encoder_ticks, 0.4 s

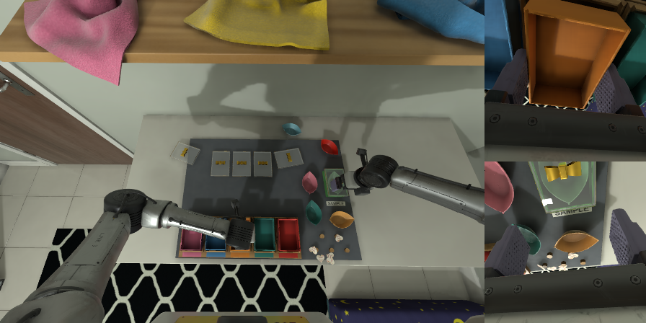R joints 67 69 -106 109 67 -58 48, 387 -394 131, 0 0 -100, 0 -100 0, 94. L joints 42 19 -103 115 37 -88 103, 219 7 69, 0 0 -100, -1 -100 0, 75. Torso joints 499. Base. Head 0 69. Camera 216 0 822, 36 0 -93, 0 -100 0
2814,2837,836,3290,2813,1388,2590,94,2525,2261,876,3362,2468,1050,3222,75,499,0,0,2048,2049,2830

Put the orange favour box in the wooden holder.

2814,2837,836,3290,2813,1388,2590,94,2519,2260,868,3340,2458,1069,3216,90,499,0,0,2048,2050,2830
